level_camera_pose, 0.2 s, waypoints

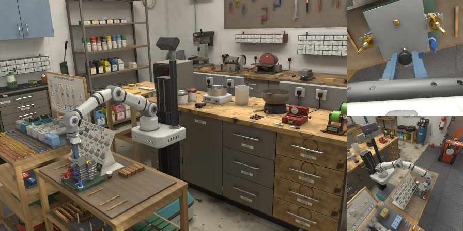R -623 756 1749, 0 100 1, 58 1 -81, 24. Base. Camera 954, -1 29 96, 100 5 0
R344689687500600501558501419024 B500500500

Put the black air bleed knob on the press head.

R344690687500600501558501419000
